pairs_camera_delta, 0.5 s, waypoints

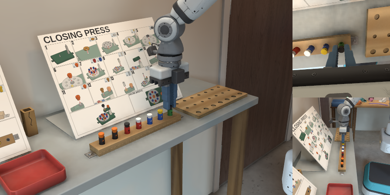R 69 19 942, 3 93 38, 78 -26 57, 14. Camera 424, -3 -93 -38

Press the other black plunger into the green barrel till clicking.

position x=+1 y=+10 z=+4 grip=-14
